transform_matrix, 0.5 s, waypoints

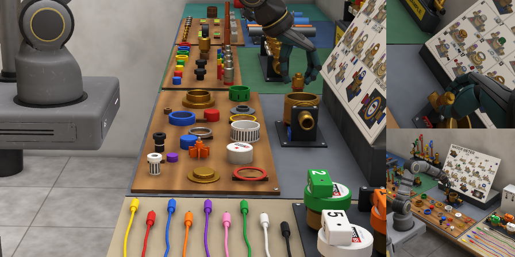R 569 66 922, -3 -1 -100, 98 17 -3, 29, tips 12 18 104, 20 60 105, 5 60 105. Base. Camera 389 -1261 1264, -3 95 -32, 100 3 0
matrix: -0.173 0.985 -0.027 0.569 0.985 0.172 -0.011 0.066 -0.006 -0.028 -1.000 0.922; gripper: 0.029; thumb: 0.012 0.018 0.104; index: 0.020 0.060 0.105; middle: 0.005 0.060 0.105
base: 0.000 0.000 0.000

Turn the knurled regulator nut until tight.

matrix: -0.987 0.160 0.003 0.573 0.160 0.987 -0.003 0.066 -0.003 -0.002 -1.000 0.925; thumb: 0.012 0.019 0.104
